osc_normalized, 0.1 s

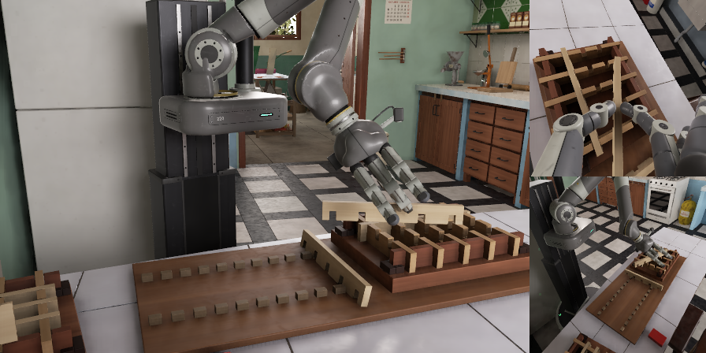R 574 147 133, 50 39 -77, 75 -64 16, 5, tips 0 -15 175, 30 126 155, 0 13 177, -30 122 159. Base. Camera 1189 -522 415, -83 50 -26, 51 86 0

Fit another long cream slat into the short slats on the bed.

[0.014, 0.088, -0.002, -0.010, -0.003, 0.115, 1.00, 0.000, 0.000, 0.000, 0.000, 0.000, 0.000, 0.000, 0.000, 0.000, 0.000, 0.000, 0.000, 0.000, 0.000, 0.000]
